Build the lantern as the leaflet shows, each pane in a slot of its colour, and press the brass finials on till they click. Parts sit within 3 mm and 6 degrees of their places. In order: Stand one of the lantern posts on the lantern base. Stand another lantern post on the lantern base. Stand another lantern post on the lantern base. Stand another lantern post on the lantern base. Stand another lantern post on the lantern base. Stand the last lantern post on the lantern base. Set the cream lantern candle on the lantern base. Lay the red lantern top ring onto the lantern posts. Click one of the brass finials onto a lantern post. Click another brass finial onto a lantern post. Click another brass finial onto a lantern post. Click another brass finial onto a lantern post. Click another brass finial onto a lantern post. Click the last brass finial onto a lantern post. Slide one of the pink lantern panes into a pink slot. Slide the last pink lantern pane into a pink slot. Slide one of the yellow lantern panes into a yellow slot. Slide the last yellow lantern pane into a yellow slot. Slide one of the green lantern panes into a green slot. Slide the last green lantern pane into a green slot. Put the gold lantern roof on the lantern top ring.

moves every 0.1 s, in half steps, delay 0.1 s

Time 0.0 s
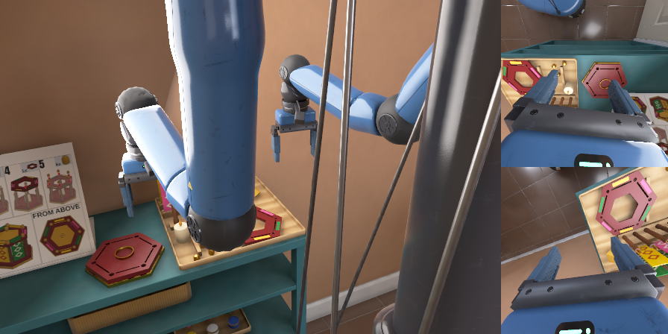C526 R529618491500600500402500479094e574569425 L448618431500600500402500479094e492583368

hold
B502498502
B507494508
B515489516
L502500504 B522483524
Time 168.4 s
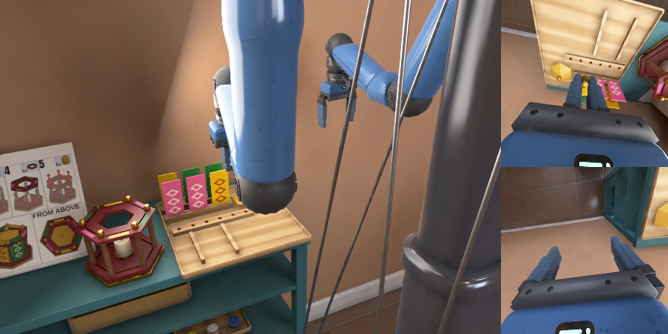C526 R566614543500600500410500457094e593572469 L484616475493598520408501462015e508581389

L391514480
L392514482
L391514480
L391512480
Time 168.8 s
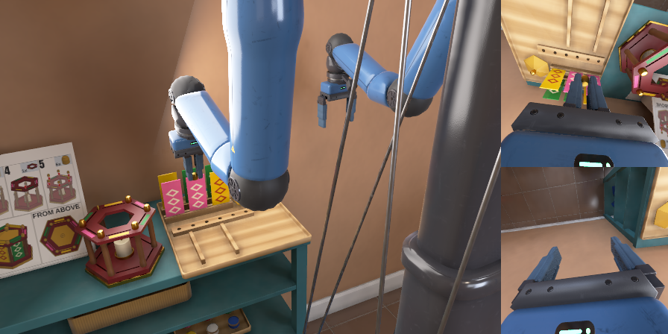C526 R566614543500600500410500457094e593572469 L461619470493598520408501462015e504581392

L393512479
L394514480
L392514482
L391512480
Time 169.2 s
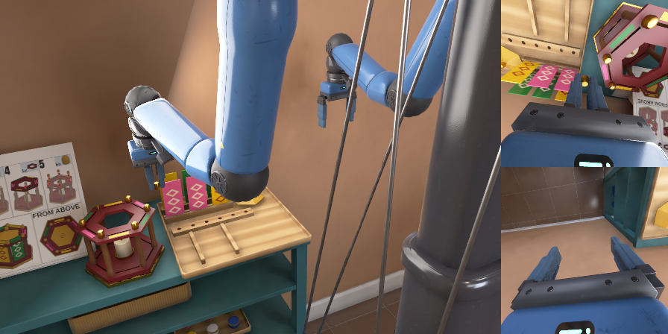C526 R566614543500600500410500457094e593572469 L437622466493598520408501462015e496580398

L394512480
L402512481
L418508484
L437506489
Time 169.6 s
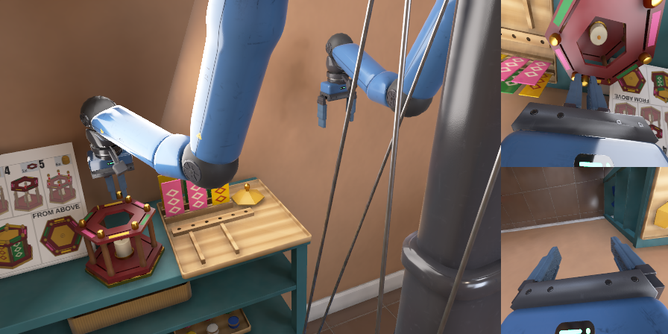C526 R566614543500600500410500457094e593572469 L414626461493598520408501462015e483576403

L458504493
L472502494
L485500497
L493500498
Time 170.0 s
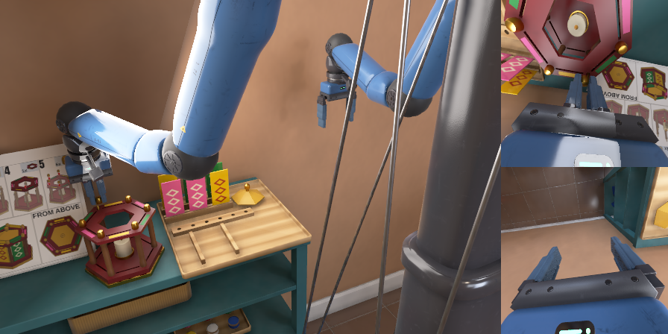C526 R566614543500600500410500457094e592572469 L403627459492598519408500462015e476573406

hold
L500500500
hold
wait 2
L500504503
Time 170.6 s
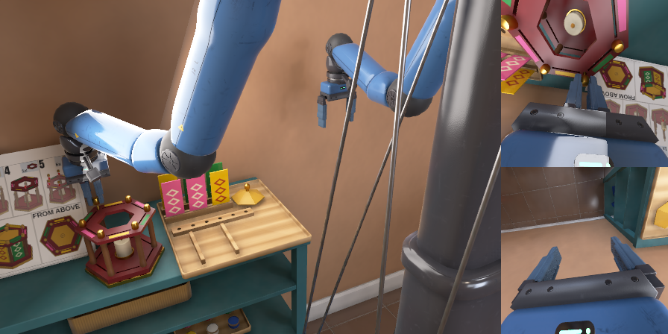C526 R566614543500600500410500457094e593572469 L402627459492598519408500462015e475572406

L499510506
L498516504
L500520500
L500522500
